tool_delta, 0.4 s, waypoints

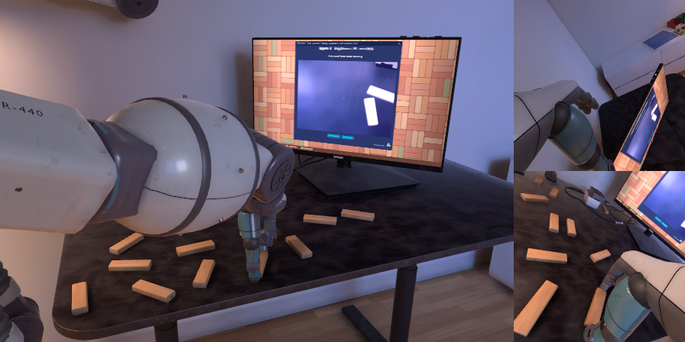R 0 404 679, 0 100 -1, 18 1 98, 48, tips 21 11 153, 21 103 155, 8 55 93. L 101 -174 1161, 0 100 0, -86 0 -50, 119, tips 21 14 152, 30 -130 154, 6 -130 154. Camera 424, 0 32 95, 100 1 0

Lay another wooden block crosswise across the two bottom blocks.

R501501488500500501484t501511500i501489500m500500494 L500500500t500500500i500500500m500500500
